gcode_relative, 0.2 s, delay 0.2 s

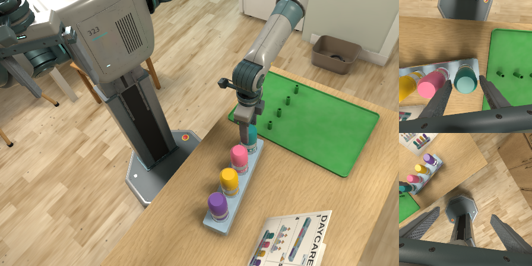R 339 -217 545, 0 0 -100, -50 -87 0, 128. L 542 169 160, 0 0 -100, -43 90 0, 69. Base. Camera 946 -227 998, -51 26 -82, 63 76 -14

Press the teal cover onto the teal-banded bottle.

T2 G91 G1 X-20.7 Y-6.8 Z33.7
